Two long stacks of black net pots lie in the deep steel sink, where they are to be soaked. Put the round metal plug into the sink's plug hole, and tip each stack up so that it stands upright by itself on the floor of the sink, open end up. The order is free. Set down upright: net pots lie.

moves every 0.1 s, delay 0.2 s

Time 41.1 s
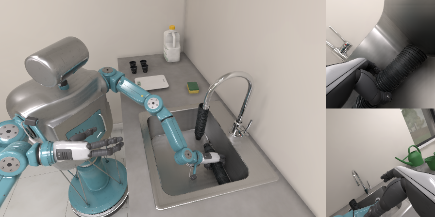C540 R456603337556530577583485446096t515488623i521606624m504606625e367643280 L568704374543589515412545482051t515487624i521421625m504420625e489640417

L501479501486496497500
L500479500484496496500
L500479499483496496500
L500480499483497496500
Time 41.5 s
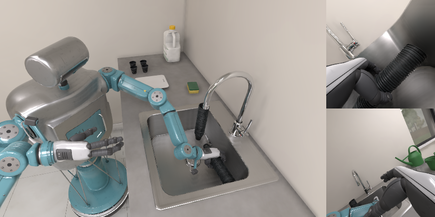C540 R456603337556530577583485446096t515488623i521606624m504606625e367643280 L568697373546589501415544471051t516487624i521421625m504421625e494635423

L500481499483497495500
L500481498483496495500
L500483497483497495500
L500484496484497495500
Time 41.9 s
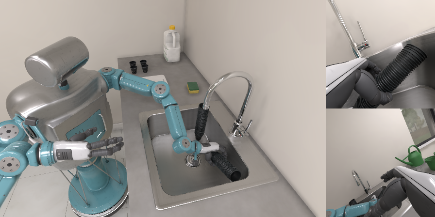C540 R456603337556530577583485446096t515488623i521606624m504606625e367643280 L568689372553583482420541456051t516487624i521421625m504421625e497630430

L500485495484497494500
L499486494483497494500
L499488494483498494500
L500489493483498494500e500497500
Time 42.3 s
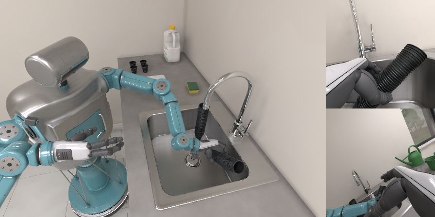C540 R456603337556530577583485446096t515488623i521606624m504606625e367643280 L568682370560572465425535443051t516487624i521421625m504421625e499628434

L500491492483498494500e499497497
L500492490483498494500e498498494
L500494491484498493500e497500492
L501495490484499493500e497503490
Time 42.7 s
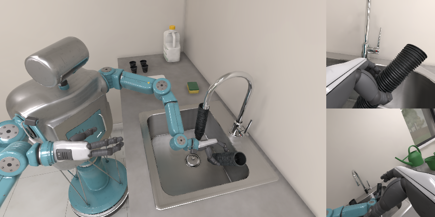C540 R456603337556530577583485446096t515488623i521606624m504606625e367643280 L569677366567556451430525434051t516487624i521421625m504421625e499628435

L500497488483499493500e495503486
L500499488483499493500e493502481
L501499487483499493500e491503478
L501501487483499494500e490507477
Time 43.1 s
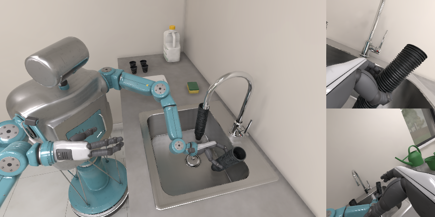C540 R456603337556531577583485446096t515488623i521606624m504606625e367643280 L569674361572536441433515427051t515487624i521421625m504421625e498629430

L500503487485499494500e489510478
L500502488487499495500e489511480
L500502491491500496500e491510486
R500499500 L500501495494500497500e493507491
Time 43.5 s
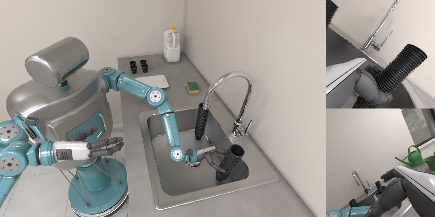C540 R456603337556531577583485446096t515488623i521606624m504606625e367643280 L570674356575517436435506424051t515487624i521421625m504421625e493631421

hold
L500500499499500500500
hold
hold
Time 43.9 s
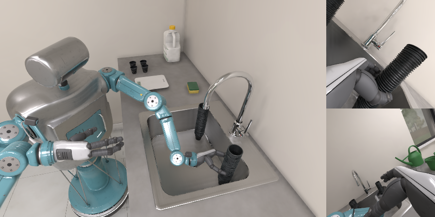C540 R457603337556530577583485446096t515488623i521606624m504606625e367643280 L570674353576508435435501424051t515487624i521421625m504421625e490634417

L500503500
L500506500
L500507500
L500506500
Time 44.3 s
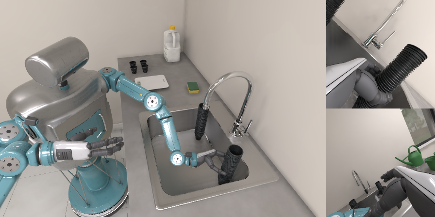C540 R457603337556530577583485446096t515488623i521606624m504606625e367643280 L570675353576508435435501424051t515487624i521421625m504421625e490635417

L500506500
L500505500t500489500i499506500m500503500
L500502500t500496500i500502500m500501500
L499502500t500501500i500499500m500499500
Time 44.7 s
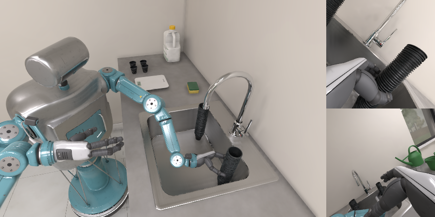C540 R457603337556530577583485446096t515488623i521606624m504606625e367643280 L570678353576508435435501424051t515487624i521421625m504421625e489637416

Li500499500m500499500
L500501500t500502500i500498500m500498500
Lt500502500i500498500m500498500
Lt500505500i500494500m500494500
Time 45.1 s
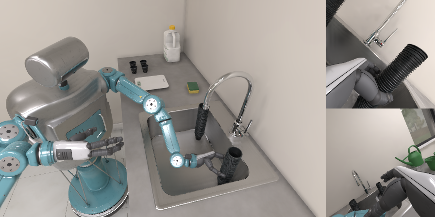C540 R457603337556530577583485446096t515488623i521606624m504606625e367643280 L570678353576508435435501424055t516489624i521419625m504419625e489638416

Lt500510500i500489500m500489500
Lt500511500i500488500m500488500
L499498501
L497496503
L493491506
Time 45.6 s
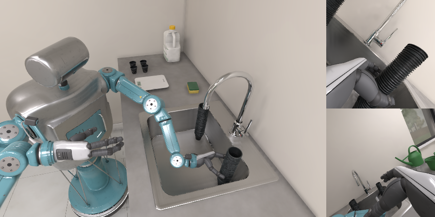C540 R457603337556530577583485446096t515488623i521606624m504606625e367643280 L570678353576508435435501424071t516496624i521410625m504410626e489638416

L490486509
L486481512
L484478515
L482474516
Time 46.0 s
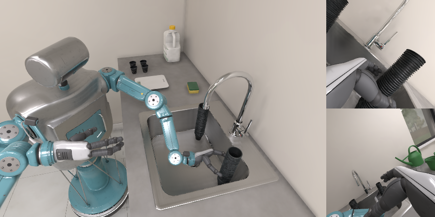C540 R457603337556530577583485446096t515488623i521606624m504606625e367643280 L568676355576508435435501424082t515502624i521405625m504405625e492633419

L480470517
L479466518500499500500e506465520
L478462519500497500500e503465517
L477461519500493500500e500468513
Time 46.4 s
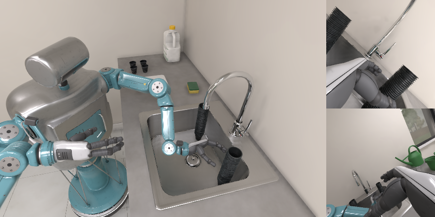C540 R457603337555530577583485446096t515488623i521606624m504606625e367643280 L559664362576508435435501424082t515502624i521405625m504405625e497620427

L477461518500489500500
L478464516500487500500
L480467514500487500500
L485475511500489499500
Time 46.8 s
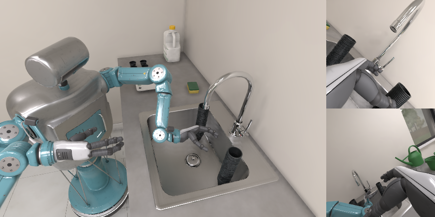C540 R457603337555530577583485446096t515488623i521606624m504606625e367643280 L550648370581508442442500419082t515502624i521405625m504405625e497607433

L490483507500492499500
L495492504500495500500
hold
L500499500
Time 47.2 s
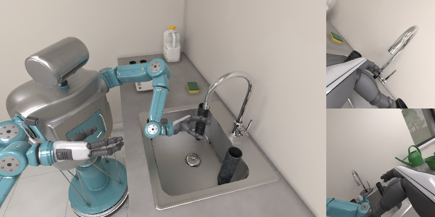C540 R457603337555530577583485446096t515488623i521606624m504606625e367643280 L543638376589507455455501411082t516502624i521405625m504405625e496601433

hold
hold
hold
hold
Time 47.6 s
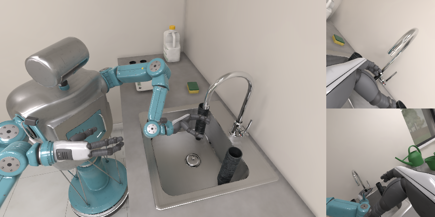C540 R457603337556530577583485446096t515488623i521606624m504606625e367643280 L543637376590508457456501410082t516502624i521405625m504405625e495601433

hold
hold
hold
hold
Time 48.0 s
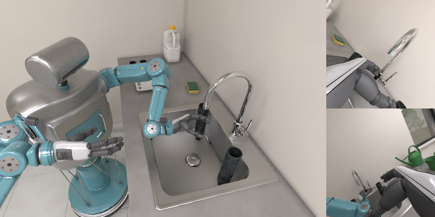C540 R457603337556530577583485446096t515488623i521606624m504606625e367643280 L543637376590508457456501410082t516502624i521405625m504405625e495601433

hold
hold
hold
hold
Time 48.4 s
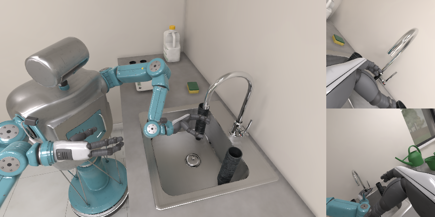C540 R457603337556530577583485446096t515488623i521606624m504606625e367643280 L543637376590508457456501410082t516502624i521405625m504405625e495601433

done
